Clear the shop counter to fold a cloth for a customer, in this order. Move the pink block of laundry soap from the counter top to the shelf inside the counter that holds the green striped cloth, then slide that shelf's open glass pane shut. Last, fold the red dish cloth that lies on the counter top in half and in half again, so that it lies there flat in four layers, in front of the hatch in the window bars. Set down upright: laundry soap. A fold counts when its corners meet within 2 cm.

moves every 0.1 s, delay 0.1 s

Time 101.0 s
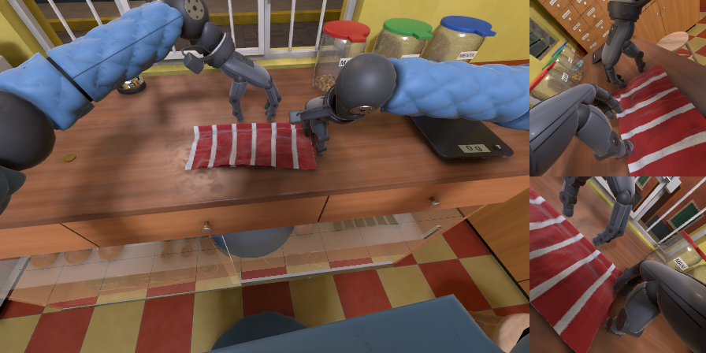C551 R528583343508600504490497599048t514514623i526577624m506578625r485579621e606540306 L494575356500600500401500485052t517488624i527419625m506419625r484418621e424538296

R499505497i500502501
R499504497t504503500
Ri500503500
R499503498t503502501i500503500
hold
hold
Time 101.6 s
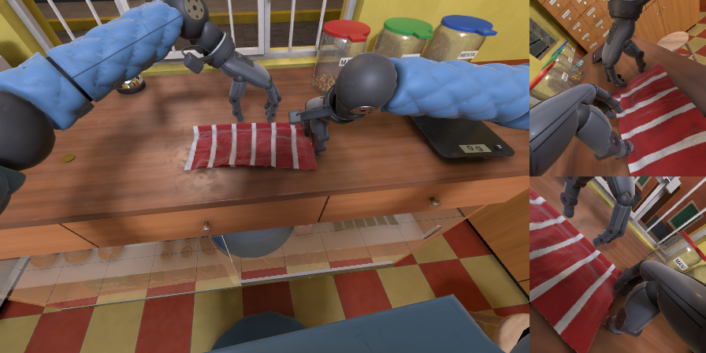C551 R528582342508600504490497599047t516515624i526578625m506578625r485579621e606540306 L494575356500600500401500485052t517488624i527419625m506419625r484418621e423538296

Ri500502500
Rt503501500
R500503498499500499500
hold
R499504498499500500500
hold
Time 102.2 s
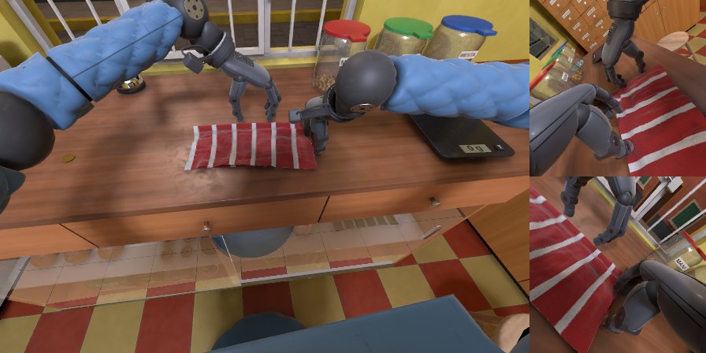C551 R528582342508600503489498599047t518516624i526579624m506578625r485579621e605540306 L494574356500600500401500485052t517488624i527419625m506419625r484418621e423538296

Ri500501501
hold
Rt501500500
hold
R500504498
Rt500498500i500503500m500501500r500501500
R500504499499500499500t500492500i501510500m500507500r499507500
R500504500499501499500t500485500i502516500m500512500r499511500
Rt500484499i502518499m500510500
